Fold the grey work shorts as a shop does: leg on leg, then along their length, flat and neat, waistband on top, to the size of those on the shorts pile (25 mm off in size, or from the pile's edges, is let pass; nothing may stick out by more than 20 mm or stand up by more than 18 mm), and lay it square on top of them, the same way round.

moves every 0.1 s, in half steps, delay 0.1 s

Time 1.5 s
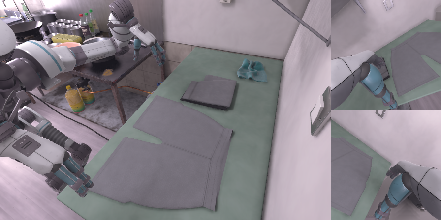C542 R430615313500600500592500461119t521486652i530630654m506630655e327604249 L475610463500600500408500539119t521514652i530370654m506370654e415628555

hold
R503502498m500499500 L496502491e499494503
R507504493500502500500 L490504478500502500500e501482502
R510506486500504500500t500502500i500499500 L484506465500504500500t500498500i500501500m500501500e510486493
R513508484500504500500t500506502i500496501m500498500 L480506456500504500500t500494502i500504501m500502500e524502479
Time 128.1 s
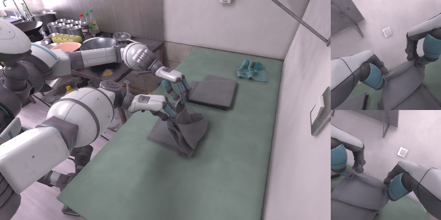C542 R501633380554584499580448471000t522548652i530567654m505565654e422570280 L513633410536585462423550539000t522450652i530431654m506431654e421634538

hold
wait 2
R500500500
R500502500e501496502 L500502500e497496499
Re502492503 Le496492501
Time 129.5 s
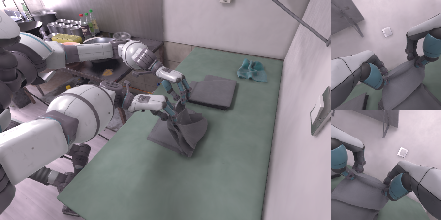C542 R501633380554584499580448471000t522548652i530567654m505565654e423564282 L513633410536585462423550539000t522450652i530431654m506432654e418628538

Re506478508 Le487476499
Re506478508 Le487476499
Re506478508 L500498500e489478498
Re505482507 Le490480500
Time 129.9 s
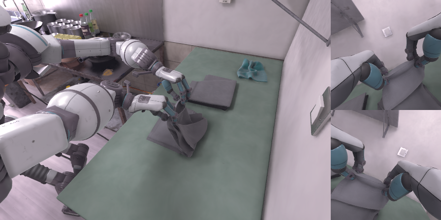C542 R501633380554584499580448471000t522548652i530567654m505565654e424559284 L513633410536585462423550539000t522450652i530431654m506432654e415623538

R500498500e505482507 Le492482498
Re503486505 L500500500e493484500
Re502488503 L500496500501500497500e494486499
Le496492501
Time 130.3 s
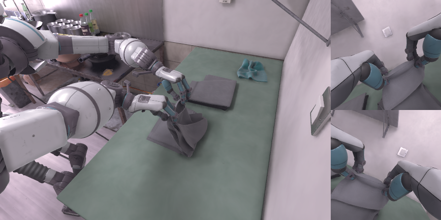C542 R501633380554584499580448471000t522548652i530567654m505565654e425556285 L513633410536585462423550539000t522450652i530431654m506432654e413619538

R500496500
hold
R500496500
hold
hold
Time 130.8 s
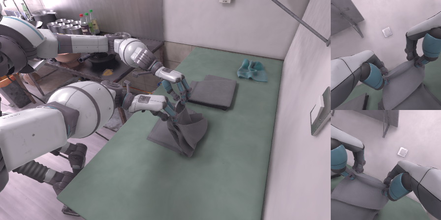C542 R501633380554584499580448471000t522548652i530567654m505565654e425555286 L513633410536585462423550539000t522450652i530431654m506432654e413618538

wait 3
R492506503 L492506503
R485514506499500498500 L485514506
R476522511 L478522510
R473524514499500498500 L475524512499500498500
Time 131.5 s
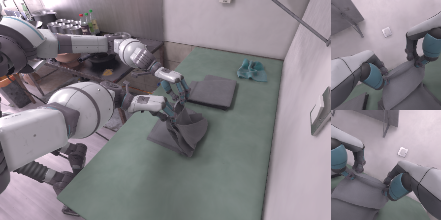C542 R499634380555584499580448471000t522548652i530567654m505565654e426556286 L512634410536585462423550539000t522450652i530431654m506432654e412619539

R469530514499500498500 L469530514
R466532514498500497500e517516522 L466532514499500498500
R461536517e522498536 L462536516499500498500
R460538520499500496500e528478551 L459538518498500497500
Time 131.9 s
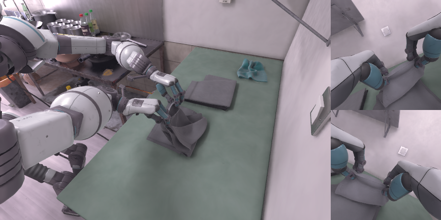C542 R493640383556583499579446472000t522548652i530567654m505565654e428559289 L506640413537584462424551539000t522450652i530431654m506432654e406622542

R456540520e529478560 L457540519
R457538522498500497500e531480566 L457536519
R456540520e530486565 L457540519499500498500
R457536519499500498500e527494561 L458536517
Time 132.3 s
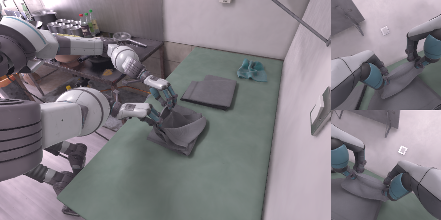C542 R484648387558581498578444472000t522548652i530567654m505565654e434556300 L498648417539584461424553538000t522450652i530431654m506432654e397627547

R458536517e524504556 L461538517499500498500t500494498i499505498
R462534516497502499500e524510556 L462532516499500498500t500495499
R467532515497502499500e521518549 L466530514499500498500
R470528516499500498500e518520544 L470526513
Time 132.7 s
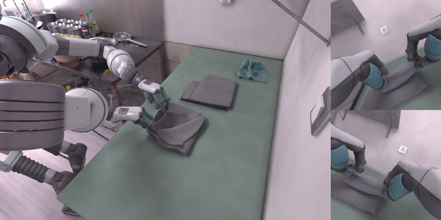C542 R476655390559581498577443472000t522548652i530567654m505565654e439556312 L489655420540583460425555538000t522449652i530431654m506432654e388631550

R473522511499500498500e514518534 L476522511499500498500
R480516509e511510527 L481514508t500495498
R488510503e506506515 L486510505
L494506502
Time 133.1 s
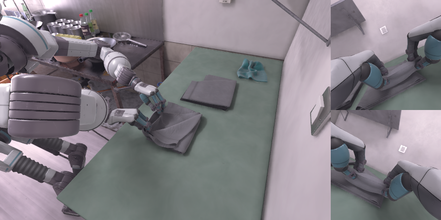C542 R471660393560580497576441473000t522548652i530567654m505565654e442560320 L484660422541582459426556537000t522449653i529431654m506431654e382633553

hold
hold
hold
hold
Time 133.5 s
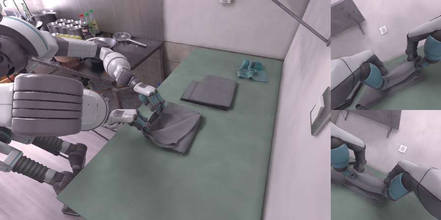C542 R470660393560580497576441473000t522548652i530567654m505565654e442560320 L484660423541582460426556537000t522449652i529431654m506431654e382633553

hold
R495506503 L495506503
R489514505 L489514505
R481522508e511516524 L481522508
R478524510e510518529 L480524509e485506503
R475526512e511524531 L478526510e474504508
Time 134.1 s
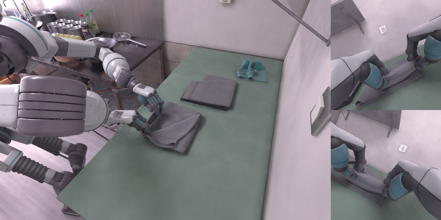C542 R468664394560580497576441473000t522548652i530567654m505565654e444563324 L481664424541582460426556537000t522449652i529431654m506431654e379635554

R477526509e509526530 L477526509
R481524508 L478524507
R483522507 L483522507
hold
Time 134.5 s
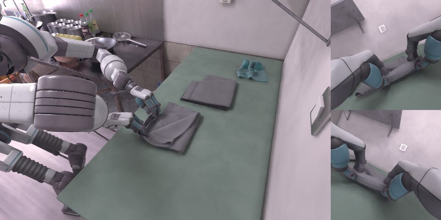C542 R464668395560580497576441473000t522548652i530567654m505565654e445567328 L477668425541582460426556537000t522449652i529431654m506431654e375636555

L497502502
hold
hold
hold
L503496498
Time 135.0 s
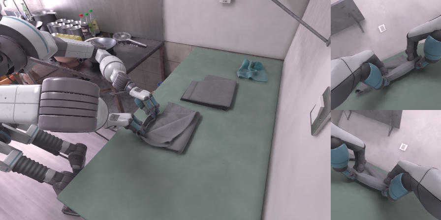C542 R463669396560580497576441473000t522548652i530567654m505566654e446568329 L476669426541582460426556537000t522449652i529431654m506431654e373636556

L507494495t500498499i500504499
L508492494t500504500i500498500m500496500
L507494495t500505501m500498501
L508494497t500508501i500494500m500494501
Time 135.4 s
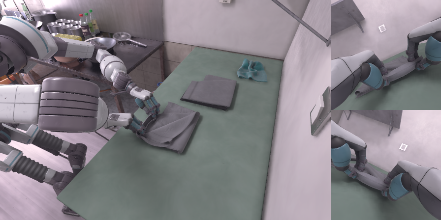C542 R463669396560580497576441473000t522548652i530567654m505566654e446568329 L477668425541582460426556537000t522451652i529431654m506431654e374636555

L504496499t500505501i500497501m500498501
L491496504t500506500i500495500m500495500
L473496511t500501500i500499500m500499500
L464494518t500504500i500496500m500496500
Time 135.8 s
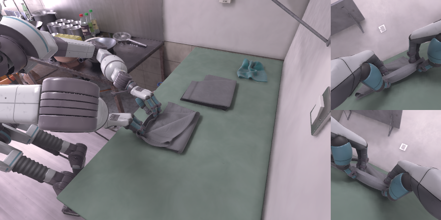C542 R463669396560580497576441473000t522548652i530567654m505566654e446568329 L477667425541582460426556537011t521458653i529426655m506426655e375635555

R498500501 L460490523t500501500i500499500m500499500
L460476527503500505500t500504500i500496500m500496500
L467462530505502511500t500501500i500499500m500499500
L488448528508506516500t500504500i500496500m500496500e510424529
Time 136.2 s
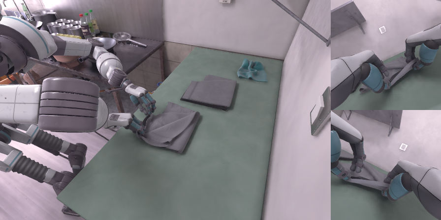C542 R463669396560580497576441473000t522548652i530567654m505566654e446568329 L469665430540582460425555538016t521460653i529424654m506423655e369631560

L507446522511512519500t500501500i500499500m500499500e526434516
L525442515512516521500t500504500i500496500m500496500e539450505
L533446509510518522500t500501500i500499500m500499500e548458496
L535456498511520519500t500504500i500496500m500496500
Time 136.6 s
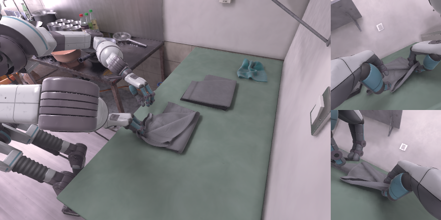C542 R463669396560580497576441473000t522548652i530567654m505566654e446568329 L469655434527589464422543546022t521463653i530421655m506420655e373618564

L535468491513524515500t500501500i500499500m500499500
L534480482512526511500t500504500i500496500m500496500
L535484476511526509500t500501500i500499500m500500499
L536488471510524508500t500504500i500496500m500496500
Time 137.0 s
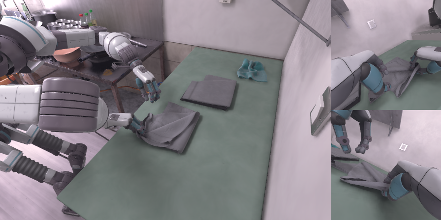C542 R463669396560580497576441473000t522548652i530567654m505566654e446568329 L476647433511595469428529563029t521467653i530417655m506416655e388612559

L536488468509524506500t500501500i500499500m500499500
L532492466509522506500t500504500i500496500m500496500
L530494465508518504500t500501500i500499500m500499500
L525498469507514503500t500504500i500496500m500496500
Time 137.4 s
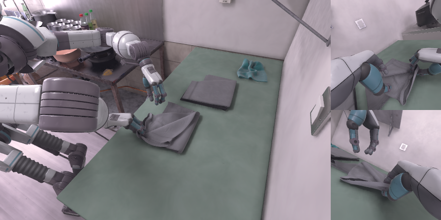C542 R463669396560580497576441473000t522548652i530567654m505566654e446568329 L482645427502596474437522575034t521469653i530414655m506415655e398612552

L521498474505512504500t501507500i500494500m500494500
L513500484i500494500m500494500
L505498494
L500500500502500499500m500498500
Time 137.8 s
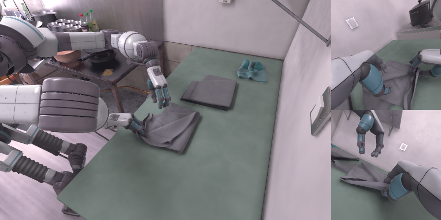C542 R463670396560580497576441473000t522548652i530567654m505565654e446568329 L486645422497597478443517580047t522476653i530408655m506408655e406613545

Lt500501500
hold
hold
R503498498501500502500t500510497i499492497m501498499
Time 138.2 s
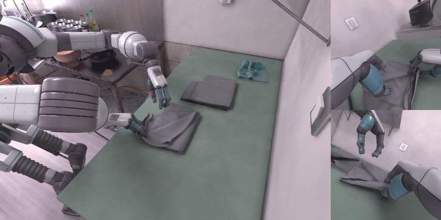C542 R463669396560580497576441473000t522548652i530567654m505566654e446568329 L486645422498598478443517581049t522477653i530407655m506407655e407613545

R505496497502500503500t499504499i500498499m500501500
R508494497502500506500t499495501i500505500m500507501
R509494496503500508500t499498501i500502500m500504500
R511494495505500511500t499494501i500505500m500507500
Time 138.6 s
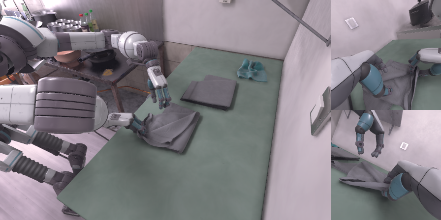C542 R464669396558582498578444472003t522546653i530570654m506569655e445567327 L486645422498598478443517581049t522477653i530407655m506407655e407613545

R511496495506500513500t500498500i500502500m500503500
R502496499505500511500t500496500i500505500m500505500
R491496504504500509500t500500499i500501500m500501500
R480496509503500508500t500497500i500504500m500503500
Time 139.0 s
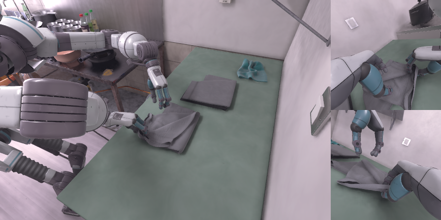C542 R465668395551586501582451470012t521542653i530574654m506574654e443563322 L486645422498598478443517581049t522477653i530407655m506407655e406613545

R475494510504500509500t500499500i500501500m500501500
R471492510505500511500t500495500i500504500m500504500
R471490510506500513500t500498500i500501500m500501500
R470486509507500514500t500496500i500504500m500504500
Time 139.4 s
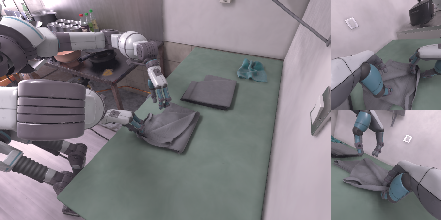C542 R458667398544590504586459468018t521538653i530577654m506577654e443562320 L486645422498598478443517581049t522477653i530407655m506407655e406613545

R473482506507498517500t500494500i500506500m500506500
R481478501506496515500
R491476497503494515500
R495474493503494515500e477456463
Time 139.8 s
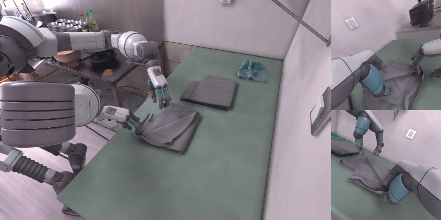C542 R454663398534594508590470469030t521533653i530583654m506583654e440557313 L486645422498598478443517581049t522477653i530407655m506407655e406613545

R496474491503492515500
R496474491503492512500
R495476489503494512500
R498478489502494511500
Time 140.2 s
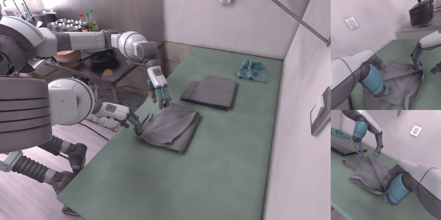C542 R452658397526596511594478473030t521533653i530583654m506583654e436551307 L486645422498598478443517581049t522477653i530407655m506407655e406613545

R499482491
R499488496502498503500
hold
hold
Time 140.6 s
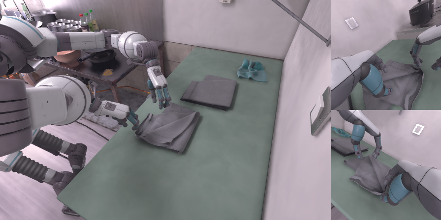C542 R452655396522597513595482474030t521533653i530583654m506583654e432547301 L486645422498598478443517581049t522477653i530407655m506407655e406613545

hold
R498494489498496501500 L496504498502496499500t500499500
R495486479498494501500t500499500i500501500m500501500 L491508494502494499500t500495500i500503500m500502500
R495478467498492501500e465494442 L486512490503492498500t500498500i500501500
R496476462498488504500e453510423 L485516489505490497500t500496500i500505500m500505500
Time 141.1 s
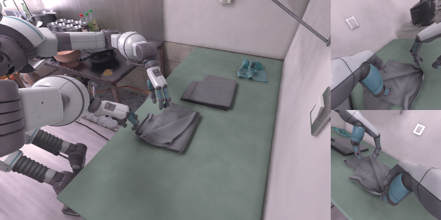C542 R452654394521597513596483477030t521533653i530583654m506584654e430545297 L486646422499598479442517579048t522476653i530407655m506407655e406613546

R500476454498486504500t500499500i500501500m500501500e441506410 L487522487505486494500t500496500i500505500m500505500e497500502
R501474451498486504500t500498500i500502500m500502500e434508407 L487526487505484494500t500494500i500506500m500506500
R505476451498484504500e426520403 L486530490508484494500t500492500i500505500m500505500
R508482451498484504500e424534402 L484536491509484496500t500495500i500506500m500506500
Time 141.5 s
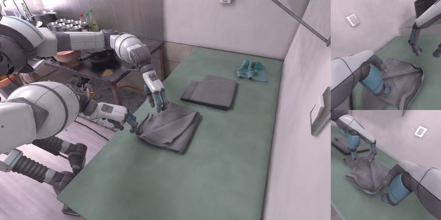C542 R451649385517598513598484486033t521532653i530585654m506585654e419546281 L483650419504598482435516574037t522471653i530413655m506413655e405614546

R514486447497482502500e419540405 L489536491508484494500t499494500i500508500m500508500
R521490445497482502500t501499500i500501500m500501500e419544417 L493538493507484493500t499493500i500510500m500510500
R529492446497482502500e421548423 L495542496505488497500t500496500i500505500m500505500
R533494446498482504500t500498500i500501500e424544435 L497542499503494498500t500496500i500505500m500505500
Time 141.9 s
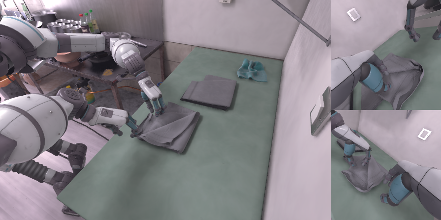C542 R454646373513598512599487500036t521530653i530586655m505587654e399556258 L481658418510599489427515567018t521462653i530423655m506423655e405619544

R537494448498482504500e431542445 L500540500502498499500t500499500i500502500m500501500
R541494450497482502500i500501500m500501500e442532457 L500536500t501495499i500505499m500503499
R543496454498484501500t500499500e454520468 L500532500t500499500i500501500m500501500
R546496457498486501500e467502479 L500528500t500498500i500502500m500501500
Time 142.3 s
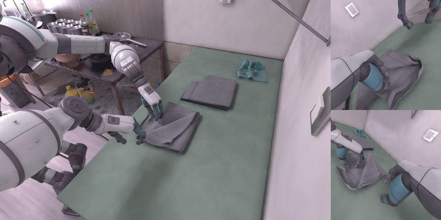C542 R461645364510599511599489512038t521529653i530587655m505587654e389562251 L481666418511599490426514565013t522460653i530427655m506426655e404622544

R545498462498486501500e479496490 L500520500t500494498i500504499m500502499
R540502466497488502500e488496496 L498522501t500499500i501500500m500501500
R535498474498490501500 L500516500i500498500
R530498480498492501500 L502510499m500499501
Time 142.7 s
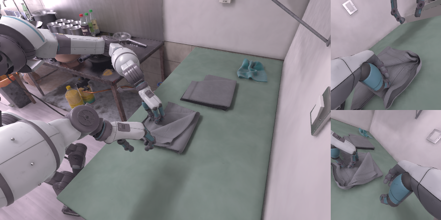C542 R470644356507599511597491521039t521528653i530588655m505588655e384562248 L481671418510599490426514565006t522455652i530430654m506427654e403624543

R518500488e499510498 L500508500
Re497510495
Li500498501
Li500498501
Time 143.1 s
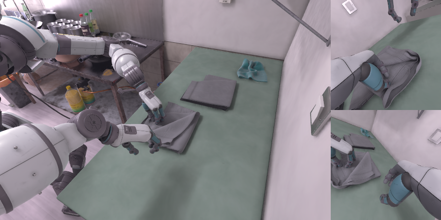C542 R474644354506599510596491525039t521528653i530588655m505588655e384562247 L481672418511599490426515565008t522456653i530428654m506427654e403624543

Lt500502501i500497501
Lt500503501i500496501m499497501
L498506501t500505501i501494501m499495501
L497506502499500498500i501496501m499496501
L495506503500500500500t500509501i501493500m500494500
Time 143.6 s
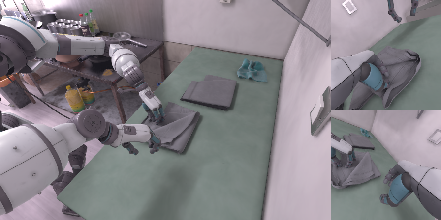C542 R473644354507599510596491525039t521528653i530588655m505588655e384562247 L481672418511599490426515565011t522456653i530425655m505425655e403625543

L495506506502500503500t500507501i500496500m500497500
L495506506503500505500t499512501i500493500m500494500
L495506506503500505500i500496500m500496500
L495506506503500505500t499515501i500493500m501493500
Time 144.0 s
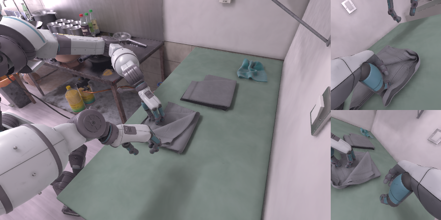C542 R474644354507599510596491525039t521528653i530588655m505588655e384562247 L480672419510599491426513566018t522459652i530420655m505421654e403624544

L495506506i500495500
L495506506502500503500t500516501i499493500m501492500
L492506506502500503500t500516501i499494500
L492506506504500502500t500519501i499492500m500491500
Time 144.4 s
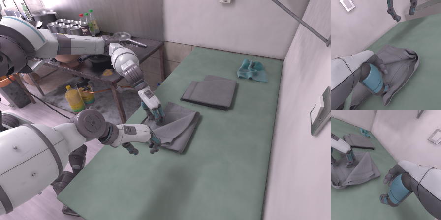C542 R474644354507599510596491525039t521528653i530588655m505588655e384562247 L479671420507599493425510566035t521469652i530413654m506413654e403623544

L493506507504500502500t500517501i500493500
L493506507502500503500t500519500i500491499m499491500
L493506507t501518500m499493500
L493506507501500502500t501519499i500491499m499491500
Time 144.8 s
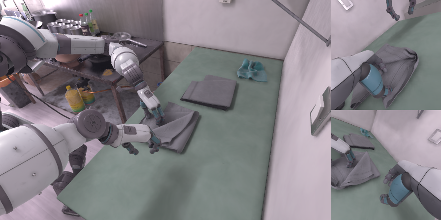C542 R474644354507599510596491525039t521528653i530588655m505588655e384562247 L477671421506600494425508566052t521478652i529405654m506405654e403623544

L494506509t501517499i500492500m500492500
L494506509501498502500t501519499i500490500m500490500
L493506507t501519499i500490500m500489500
L493506507501500502500t500514501i500497501m500494501
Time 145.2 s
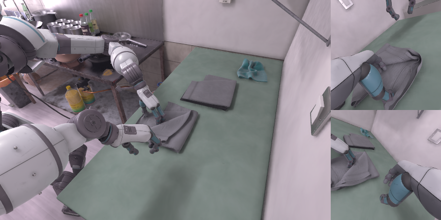C542 R474644354507599510596491525039t521528653i530588655m505588655e384562247 L476671422505600495425507566075t522491652i529395654m506395654e403622545

L493506507t500495502i500508501m500504501
L494506509501500502500t500484501i500515500m500510500
L494506509t500481500i500514500m500510499
L495506506t500489500i500506500m500505499
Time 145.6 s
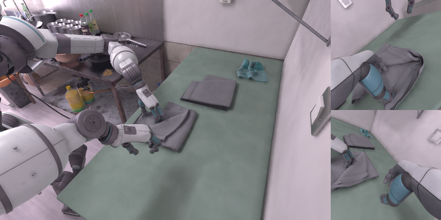C542 R473644354507599510596491525039t521528653i530588655m505588655e384562247 L475671423504600496425506566064t522485653i529403654m505398654e402622546

L495506506500500500500t500494500i500504500m500504500
L495500503i500503500m500505500
R500500500 L498490501t500499500i500503500
L500476500m500505500
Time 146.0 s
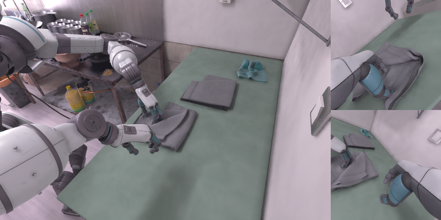C542 R474644354507599510596491525039t521528653i530588655m505588655e384563247 L474671424504600496425505566054t522480653i529407654m505403654e401621546

L501466502i500501500
L503466498500504500500t500503500i500497501m500499501e508478502
L507474493500510500500t500501500i500497500m500499500
L511478488500516500500t500504500i500493500m500495500
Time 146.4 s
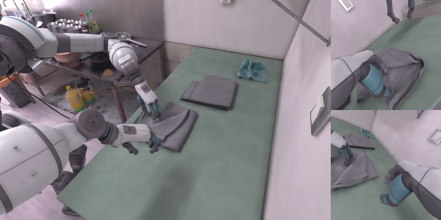C542 R473644354507599510596491525039t521528653i530588655m505588655e384562247 L474665424504600496426506567055t522481653i529406655m506404654e402619547

L513478484500520500500t500499500i500498500m500499500
L517472479500524500500t500503500i500495500m500496500
L519470475500526500500t500501500i500499500m500499500
L521472471500528500500t500504500i500496500m500496500
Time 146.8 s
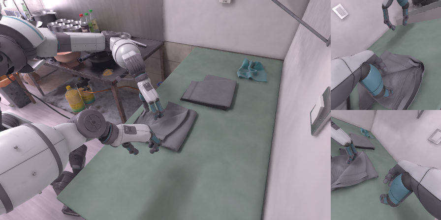C542 R473644354507599510596491525039t521528653i530588655m505588655e384562247 L478659419503600496439505579062t521483653i529401655m505401654e408615543

L524476464500530500500t500501500i501500500m501500500
L526480460501530502500m500501500
L527484458501530502500t500498500i500501500m500501500
L526488453501530502500t500496500i500504500m500504500
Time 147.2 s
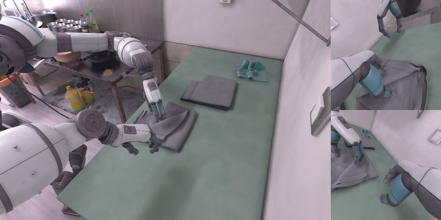C542 R473644354507599510596491525039t521528653i530588655m505588655e384562247 L483655412502600496457505590063t521484653i530400655m506401654e416614536

L527490450503532501500t500496500i500502500m500501500e551492443
L527492448503530501500t500499500i500501500
L526494446503526501500t500497500i500503500m500503500
L523494448503524501500t500496500i500505500m500505500
